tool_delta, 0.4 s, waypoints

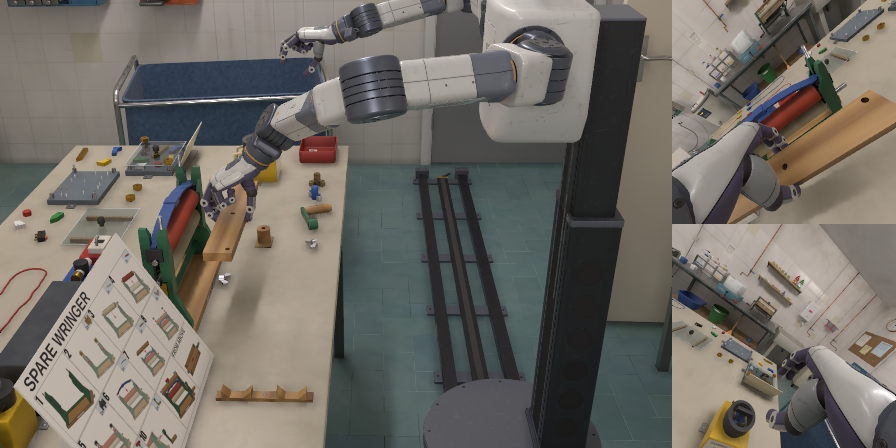R -116 549 2024, -49 87 7, -86 -50 12, 52, tips 15 13 124, 24 80 125, 7 80 125, -10 40 66, -22 39 59. L -223 693 1422, -1 100 0, 100 1 -5, 48, tips 14 -16 125, 24 -78 125, 6 -78 125, -10 -42 56, -22 -42 51. Base. Camera 882, -1 45 89, 100 2 0

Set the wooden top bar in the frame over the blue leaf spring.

R500500500t500500500i500501500m500500500r500500500l500500500 L500464410500500500485t503463489i498519496m499518494r500500500l500500500 B500500500
